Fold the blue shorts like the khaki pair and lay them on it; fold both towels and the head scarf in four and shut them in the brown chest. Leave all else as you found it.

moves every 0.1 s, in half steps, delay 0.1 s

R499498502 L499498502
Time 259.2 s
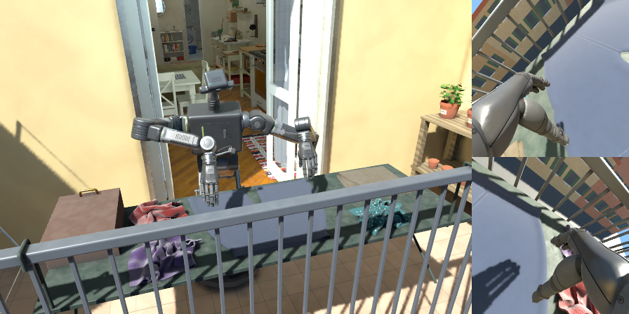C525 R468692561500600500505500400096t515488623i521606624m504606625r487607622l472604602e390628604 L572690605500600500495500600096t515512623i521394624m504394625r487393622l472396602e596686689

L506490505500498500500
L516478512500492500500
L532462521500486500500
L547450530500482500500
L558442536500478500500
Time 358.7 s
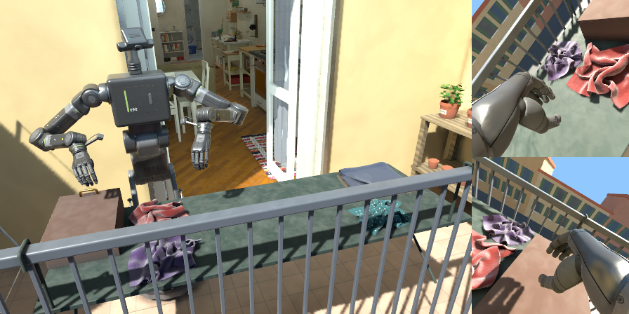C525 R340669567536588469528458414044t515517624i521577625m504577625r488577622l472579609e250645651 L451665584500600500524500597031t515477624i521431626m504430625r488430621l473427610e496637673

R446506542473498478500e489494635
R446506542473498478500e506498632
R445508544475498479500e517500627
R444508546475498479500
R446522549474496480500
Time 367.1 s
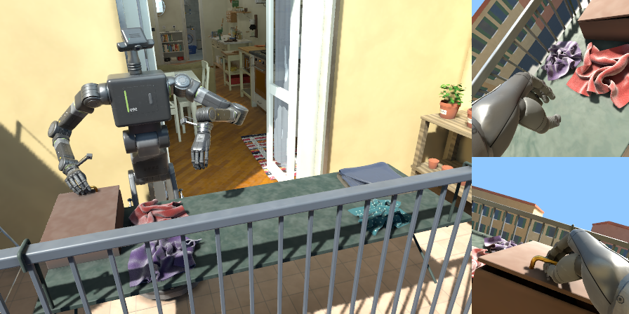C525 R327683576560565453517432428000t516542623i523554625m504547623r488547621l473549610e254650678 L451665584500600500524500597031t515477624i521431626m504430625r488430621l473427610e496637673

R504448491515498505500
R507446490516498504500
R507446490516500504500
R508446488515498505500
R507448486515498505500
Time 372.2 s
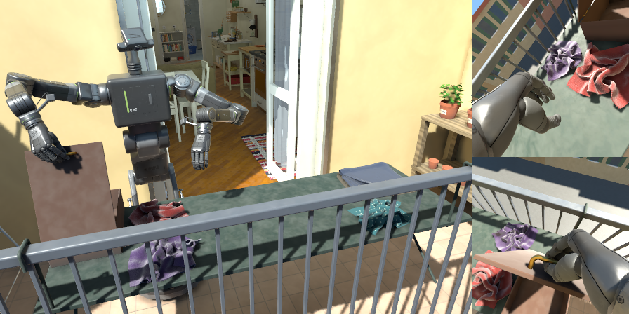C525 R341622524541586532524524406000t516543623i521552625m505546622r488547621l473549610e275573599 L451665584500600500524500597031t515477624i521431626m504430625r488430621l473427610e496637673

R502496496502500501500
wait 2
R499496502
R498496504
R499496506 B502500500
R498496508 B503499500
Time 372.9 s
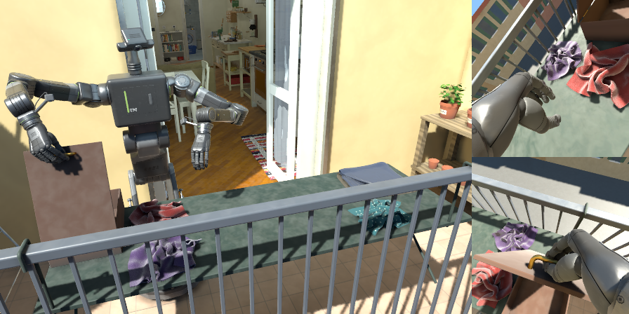C525 R341622523540585533523525406000t516543623i521552625m505546622r488547621l473549610e276573598 L451665584500600500524500597031t515477624i521431626m504430625r488430621l473427610e496637673

R499496511 B504498500
R498496513 B505498501
R496496516 B507498501
R497496519 B508498501
R498496521 B508497501
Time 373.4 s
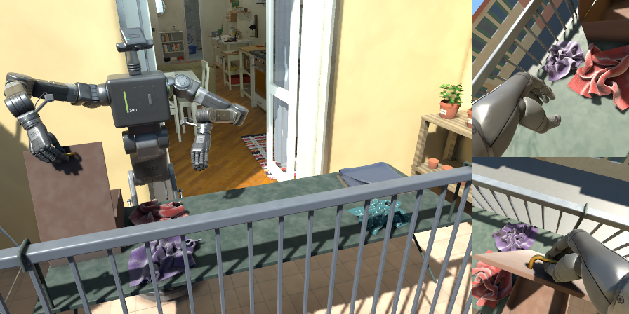C525 R341622523540585533524525406000t516543623i521552625m505546622r488547621l473549610e274573596 L451665581500600500524500597031t515477624i521431626m504430625r488430621l473427610e496637670

R497496523 B509497501
R498496526t501518492 B510497501
R497496528 B512497501
R498496530500500500500 B513496501
R498496530 B513496501
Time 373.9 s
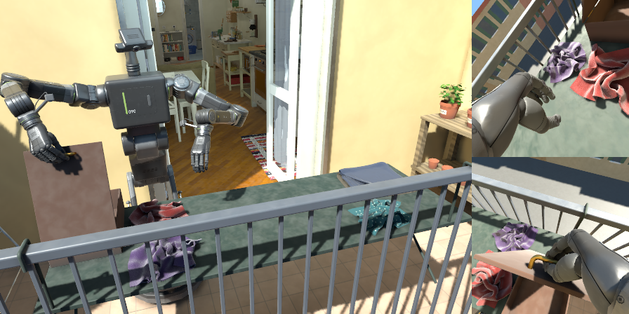C525 R341622523540585533524525406000t516543623i521552625m505546622r488547621l473549610e270572594 L452665576500600500523500597031t515477624i521431626m504430625r488430621l473427610e496637665

R497496532 B514495502
R498496535500500500500 B514495502
R497496537 B515495502
R497498537 B515495501
R498496539500500500500 B516495502
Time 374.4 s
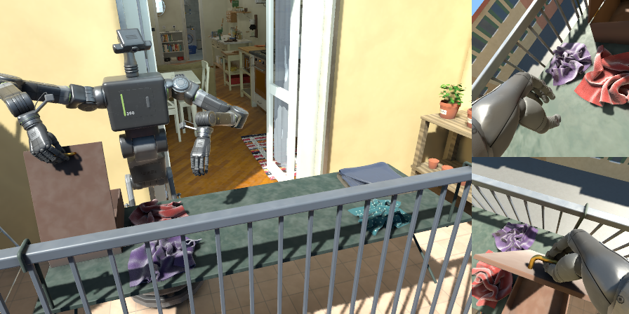C525 R341622522540585533524525406000t516543623i521552625m505546622r488547621l473549610e265572590 L452665569500600500523500597031t515477624i521431626m504430625r488430621l473427610e496637657

R497496541 B517495502
R497496541 B517495502
R500496540500500500500 B517494502
R500496540 B517494502
R497496541 B517495502
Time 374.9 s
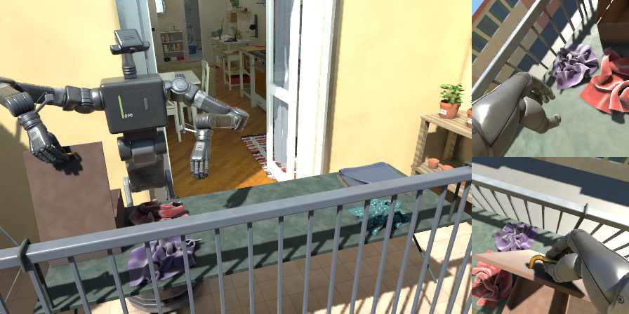C525 R342622523540586533524525406000t516543623i521551625m505546622r488547621l473549610e260573585 L453665560500600500522500598031t515477624i521431626m504430625r488430621l473427610e496637649

R497496541 B517495502
R500496540500500500500 B517495502
R500496540 B517494501
R500496540 B517494501
R500498540 B516495502
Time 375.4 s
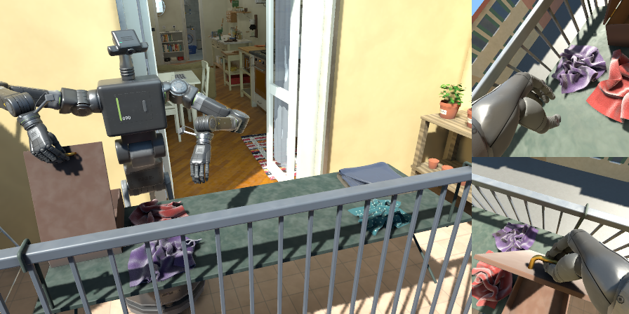C525 R342622523540585533524525406000t516543623i521552625m505546622r488547621l473549610e255575581 L453665552500600500522500598031t515477624i521431626m504430625r488430621l473427610e496637641

R497496537500500500500 B516495502
R500496536 B515495502
R500496536 B515495501
R499496533 B514496501
R499496533t502517493i498479489 B513496501
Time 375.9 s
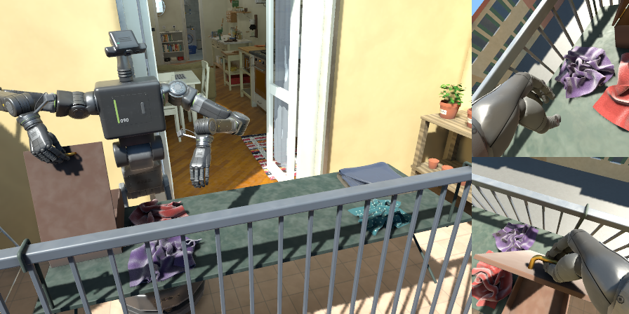C525 R342622522540585533524525406000t516543623i521551625m505546622r488547621l473549610e252579576 L454665544500600500521500598031t515477624i521431626m504430625r488430621l473427610e496637633

R501496530 B512496502
R499496529500500500500 B511496502
R500496527 B511497501
R499496524 B510497501
R501496521 B508497501
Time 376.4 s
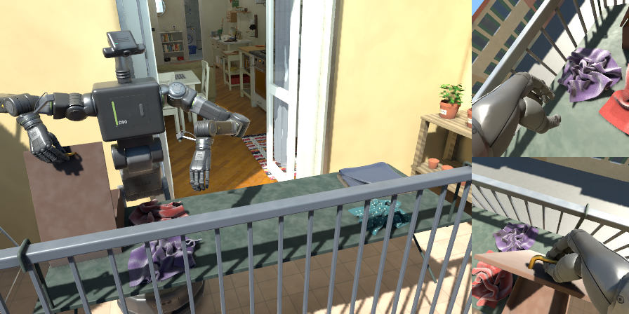C525 R342622523540585533525525406000t515542623i520551625m505546622r488547621l473549610e250582572 L454665538500600500520500598031t515477624i521431626m504430625r488430621l473427610e496637628

R502496519 B507497501
R501496516 B506498500
R502496514500500500500 B506499500
R501496512 B504499501
R502496510 B503499501
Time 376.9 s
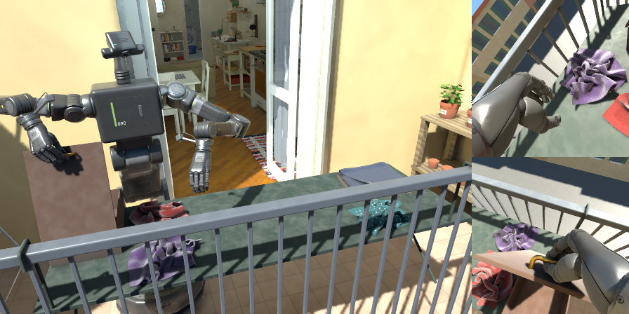C525 R342622522540585533525525406000t515542623i520551625m505546622r488547621l473549610e249584570 L455665535500600500520500598031t515477624i521431626m504430625r488430621l473427610e496637625

hold
hold
hold
R504492493504500502500
R505492480507500504500
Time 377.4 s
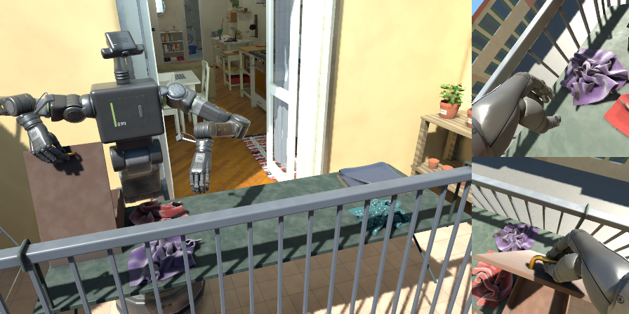C525 R342622523540585533525525406000t515542623i520551625m505546622r488547621l473549610e249583569 L455665534500600500520500598031t515477624i521431626m504430625r488430621l473427610e496637624

R512490463512500504500
R514492453516502504500
R514492449518502504500
R514494449517500506500
R514496449515500505500t503522490i499486494
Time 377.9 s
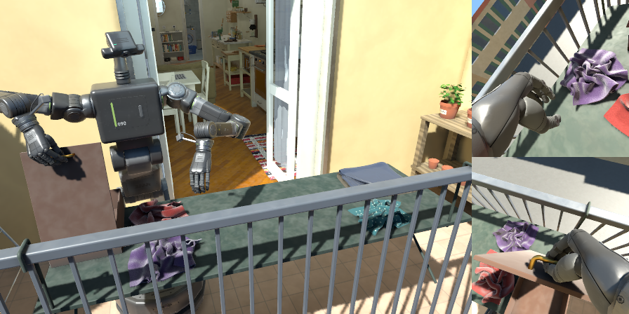C525 R345620513537582543523537410000t515542623i520551625m505546622r488547621l473549610e259571561 L455665534500600500520500598031t515477624i521431626m504430625r488430621l473427610e496637624

R512498448516500504500t503524488
R512500448516500504500
R512502450516500504500i501484493
R510504458513500504500i501483493
R507502472510500503500
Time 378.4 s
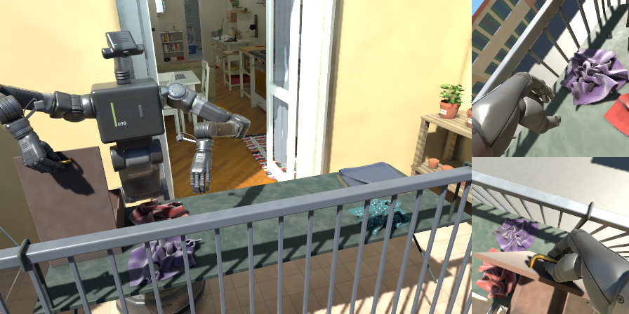C525 R348620500534576555521550416000t516545622i522553626m505546623r488547621l473549610e272567550 L455665534500600500520500598031t515477624i521431626m504430625r488430621l473427610e496637624

R504500487t502521490
hold
Rt502521490
Rm500497499
Rt503521489i495483492
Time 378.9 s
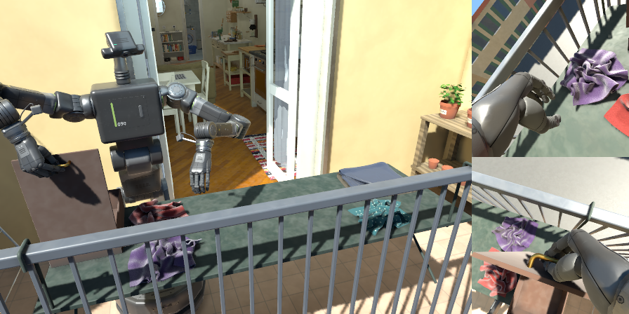C525 R348621497534575557521553418000t517545622i524552626m505546623r488547621l473549610e274566549 L455665534500600500520500598031t515477624i521431626m504430625r488430621l473427610e496637625

R502496501500500500500
R504498497502500501500
R504500493504500500500t502521489
R504502488504500500500
R504502488504500502500
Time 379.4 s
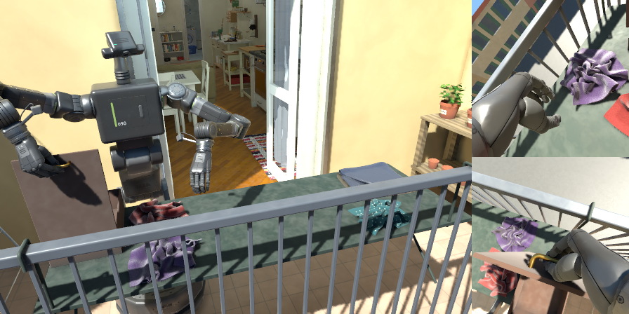C525 R349621496534574558521555419000t515546622i521553626m505546623r488547621l473549610e276567547 L455665534500600500520500598031t515477624i521431626m504430625r488430621l473427610e496637625

R503502490504500502500t503521490
R497496505500500500500
hold
hold
hold
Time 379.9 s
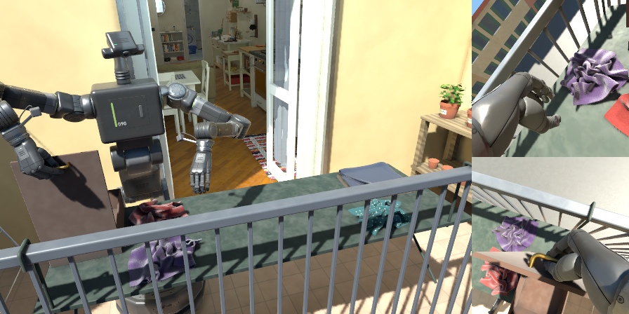C525 R349621496533573559520556420000t515546622i521553626m505546623r488547621l473549610e276566547 L455665534500600500520500598031t515477624i521431626m504430625r488430621l473427610e496637625

hold
hold
R503500495502500501500
R504502488504500500500
R504504482506500501500
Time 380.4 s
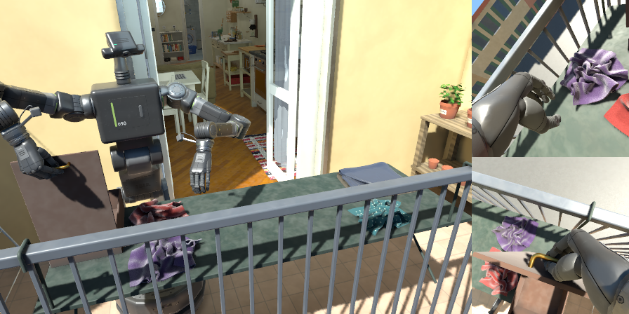C525 R349621494533573560520557420000t515546622i521553626m505546623r488547621l473549610e278567546 L455665534500600500520500598031t515477624i521431626m504430625r488430621l473427610e496637625

R504504482506500501500
R504504482505500503500
R505504485505500503500
R503502490
hold
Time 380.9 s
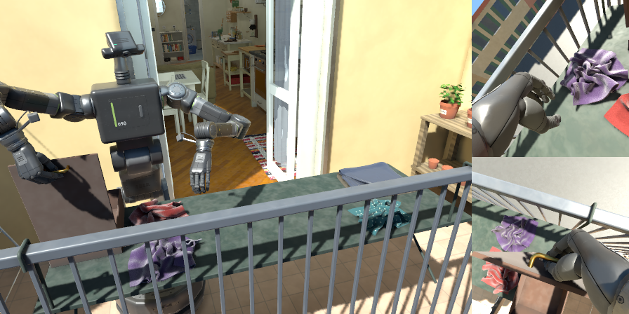C525 R351623490532570564519561423000t515546622i521553626m505546623r488547621l473549610e283568542 L455665534500600500520500598031t515477624i521431626m504430625r488430621l473427610e496637624

hold
hold
R501500498503500499500
R503500490504500500500
R503502486506498501500
R505502485
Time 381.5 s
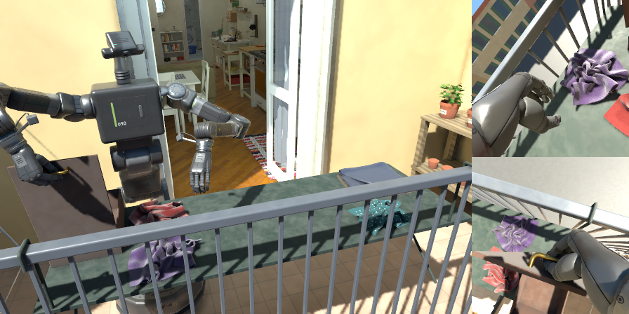C525 R351623488532569566519563425000t515546622i521553626m505546623r488547621l473549610e286568540 L455665534500600500520500598031t515477624i521431626m504430625r488430621l473427610e496637625

R504504487506500501500
R502502487
R501500494
Ri499481492
R499498502500500500500t504520490
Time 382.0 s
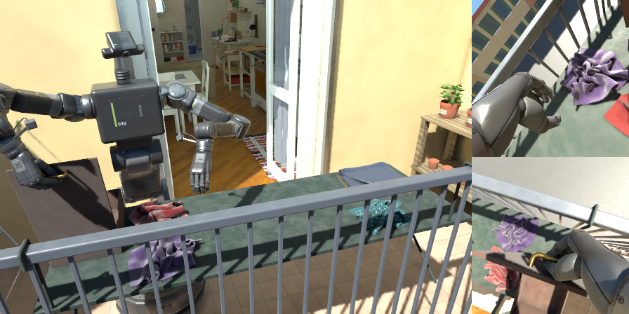C525 R352624485531567568519565427000t515546622i519554626m505546623r488547621l473549610e290570538 L455665534500600500520500598031t515477624i521431626m504430625r488430621l473427610e496637625

hold
Rm500496498
R499498497502500501500
R501502489504500502500
R504504484505500503500
R503506481507500504500t504520490
R503504486
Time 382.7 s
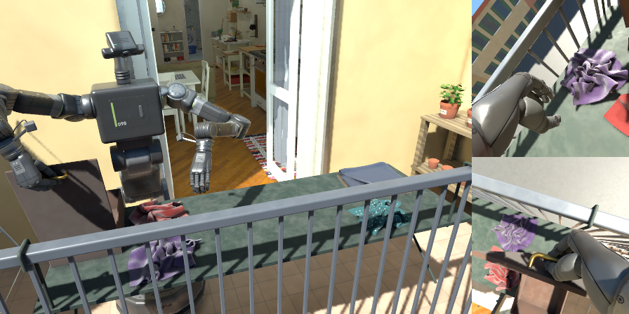C525 R352625483530565570518568429000t515546622i519554626m504546623r488547621l473549610e295572535 L455665534500600500520500598031t515477624i521431626m504430625r488430621l473427610e496637625

hold
hold
hold
Rt503520490i501480491
R499498502502500501500
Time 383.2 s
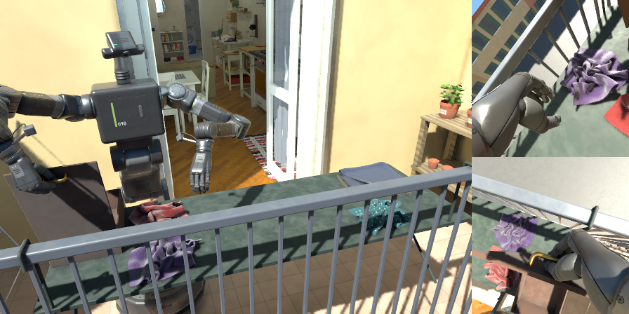C525 R352625481530564571518569430000t515546622i519554626m504546623r488547621l473549610e296572534 L455665534500600500520500598031t515477624i521431626m504430625r488430621l473427610e496637625

R501500494504500500500
R504504488504502500500
R503504486504502500500
R502504487504500500500
R503504490504500500500t503521489i500482492
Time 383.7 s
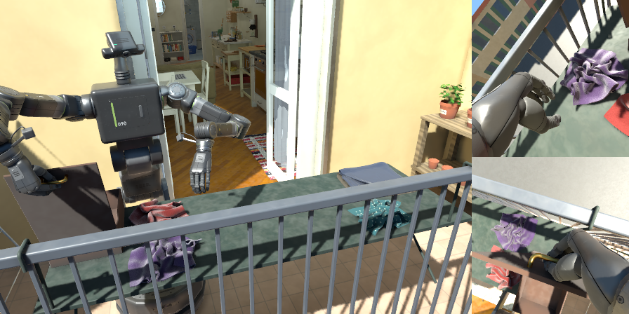C525 R353626479530562573517571432000t515546622i519553626m504546623r488547621l473549610e301575532 L455665534500600500520500598031t515477624i521431626m504430625r488430621l473427610e496637625

hold
hold
hold
hold
R499502502t501511495i499491496m500498499
Rt500500501i499500500m500499500
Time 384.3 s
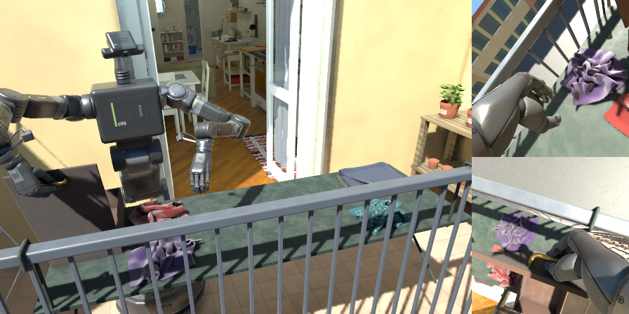C525 R353626478530561573517572433000t515546622i522552626m504546623r488547621l473549610e302576531 L455665534500600500520500598031t515477624i521431626m504430625r488430621l473427610e496637624

R499502502498500499500t500499500i500501500m500501500r500501500l500501500
R499500502t500499500i500502500m500502500r500502500l500502500
R500500504497500501500t500500499i500502500m500504500r500503500l500503500
Rt499499499i500503500m500504500r500504500l500504500
R500498504497500501500t499492500i500509500m500510501r500514501l499512500
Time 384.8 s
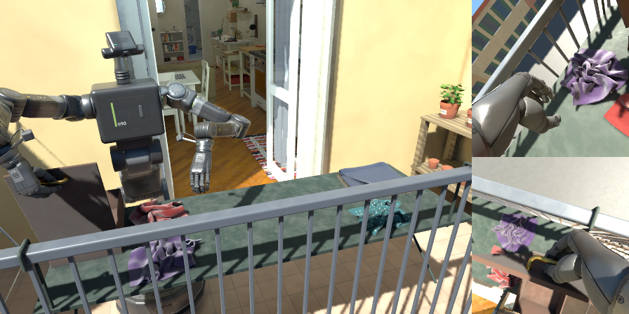C525 R353626479530562572517571432000t515540623i522555626m504548623r488550621l473552610e301575532 L455665534500600500520500598031t515477624i521431626m504430625r488430621l473427610e496637624

Rt500483500i500513499m500513501r500518500l500519500
R498496504498500499500t500476501i499515500m500517502l500515500
R497496505t500485501i499510500m500514502r500509500
Rt500490501m500511502r500506500l500506499
Rt500495501m500506501
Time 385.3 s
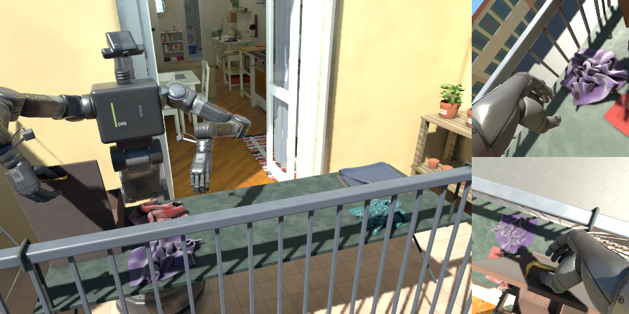C525 R353627479530563572517571431034t515520624i521571626m504568625r488569621l473570609e300574532 L455665534500600500520500598031t515477624i521431626m504430625r488430621l473427610e497637625

Rm500503500
Rl500501500
Rt500499500
hold
R500498504t500501500
R499498506
R499498506t500501500
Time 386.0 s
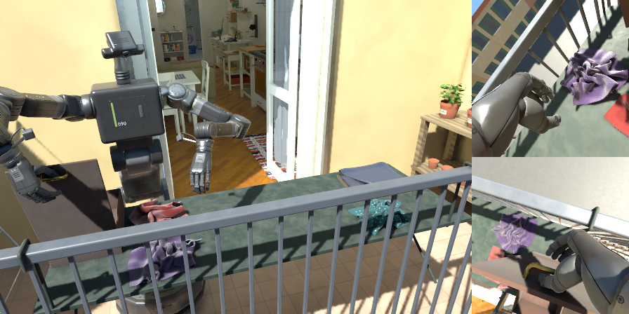C525 R353626479530563572517571431037t515519624i521571626m504571625r488572621l472574609e299574532 L455665534500600500520500598031t515477624i521431626m504430625r488430621l473427610e496637625

Rt500501500
hold
Rt500501500
hold
R499496502497498501500
R499490502496498500500t500502500
R499486502494500499500
R498484499494500499500
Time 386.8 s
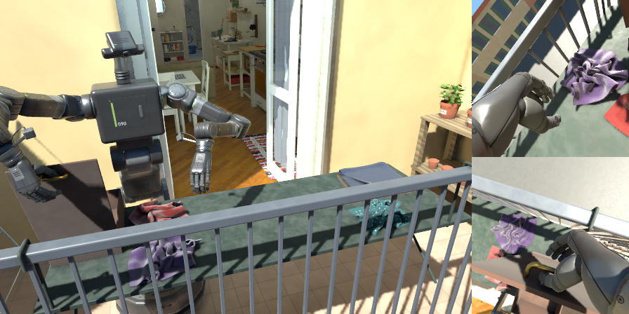C525 R353626480530564571518569430035t515521624i521571626m504571625r488572621l472574609e298573533 L455665534500600500520500598031t515477624i521431626m504430625r488430621l473427610e496637625

R498486499
R498484499496500500500
R500484500494500499500
R498484499494500499500
R499486502494498499500
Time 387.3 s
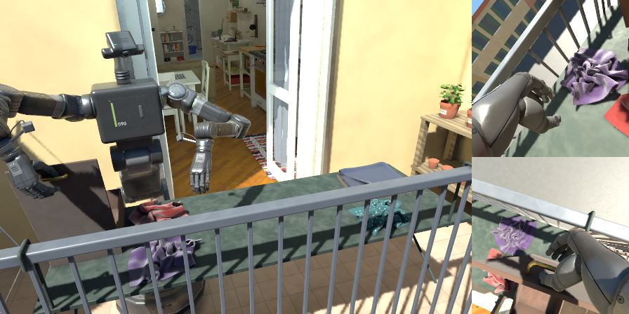C525 R353622479530567568518566427034t515522624i521571626m504571625r488572621l472574609e297571534 L455665534500600500520500598031t515477624i521431626m504430625r488430621l473427610e496637625

R498486499
R500484500494500499500
R498484499494500499500
R497484501494500499500
R497486501496500500500
